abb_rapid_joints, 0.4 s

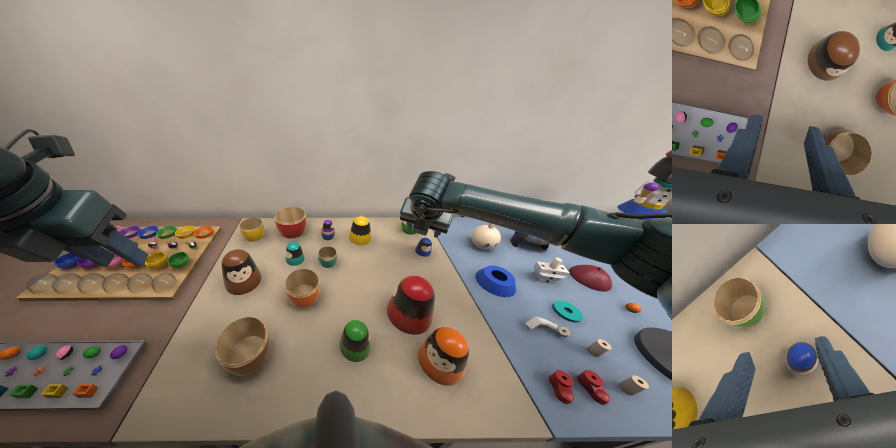R joints 85 38 -89 90 -129 84 86, 608 -242 881, 50 -29 -82, -51 -86 0, 58. L joints 135 82 -107 132 -82 94 50, 356 319 1020, 33 0 -94, 1 -100 0, 41. Torso joints 310. Base. Head 0 36. Camera 117 0 1254, 81 0 -59, 0 -100 0
T_ROB_R: MoveAbsJ [85.1,38.3,-89.3,90.3,-129.0,83.9,85.5], vmax, fine, tool0;
T_ROB_R: g_MoveTo 58.1;
T_ROB_L: MoveAbsJ [135.0,82.2,-106.9,131.9,-81.9,94.0,49.9], vmax, fine, tool0;
T_ROB_L: g_MoveTo 41.0;
Set_torso [310.4];
Set_base [0.0,0.0,0.0];
Set_head [0.0,36.0];

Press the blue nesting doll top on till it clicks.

T_ROB_R: MoveAbsJ [83.3,39.5,-89.9,90.6,-130.4,82.0,85.8], vmax, fine, tool0;
Set_base [0.2,0.0,0.0];
